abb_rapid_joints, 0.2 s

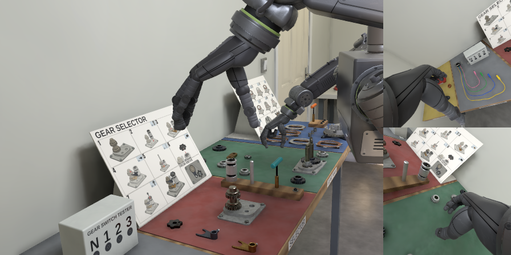R joints 55 117 -90 133 68 -21 27, 308 -402 102, -2 12 -99, 100 7 -1, 43, tips 13 12 105, 20 67 105, 5 68 105, -8 34 55, -17 33 50. L joints 53 120 -29 116 113 -70 10, 347 450 397, 0 0 -100, -100 0 0, 81, tips 13 10 103, 18 -89 104, 3 -90 105, -11 -90 102, -24 -88 86. Torso joints 798. Base. Camera 249 941 514, 26 -93 -24, -97 -25 -6
T_ROB_R: MoveAbsJ [55.1,116.8,-89.6,133.2,67.9,-20.6,27.1], vmax, fine, tool0;
T_ROB_R: g_MoveTo 42.8;
T_ROB_R: Set_thumb [12.9,12.4,104.9];
T_ROB_R: Set_index [20.0,67.4,105.5];
T_ROB_R: Set_middle [5.3,68.1,105.1];
T_ROB_R: Set_ring [-8.2,33.7,55.1];
T_ROB_R: Set_little [-17.5,33.1,49.6];
T_ROB_L: MoveAbsJ [53.4,119.6,-28.9,115.8,112.6,-69.7,10.0], vmax, fine, tool0;
T_ROB_L: g_MoveTo 80.6;
T_ROB_L: Set_thumb [12.6,10.4,103.3];
T_ROB_L: Set_index [17.7,-89.1,104.2];
T_ROB_L: Set_middle [3.3,-89.6,105.2];
T_ROB_L: Set_ring [-10.6,-90.1,102.1];
T_ROB_L: Set_little [-23.7,-87.9,85.7];
Set_torso [798.3];
Set_base [0.0,0.0,0.0];

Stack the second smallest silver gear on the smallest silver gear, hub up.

T_ROB_R: MoveAbsJ [60.9,100.4,-93.0,128.2,47.9,-28.9,44.6], vmax, fine, tool0;
T_ROB_R: g_MoveTo 48.2;
T_ROB_R: Set_thumb [12.9,8.9,104.9];
T_ROB_R: Set_index [19.7,69.6,105.4];
T_ROB_R: Set_middle [5.3,70.5,105.1];
T_ROB_R: Set_ring [-7.5,33.6,55.5];
T_ROB_R: Set_little [-17.2,33.1,49.1];
T_ROB_L: MoveAbsJ [53.3,119.5,-28.9,115.7,112.6,-69.7,10.0], vmax, fine, tool0;
Set_base [-0.2,-0.1,0.0];
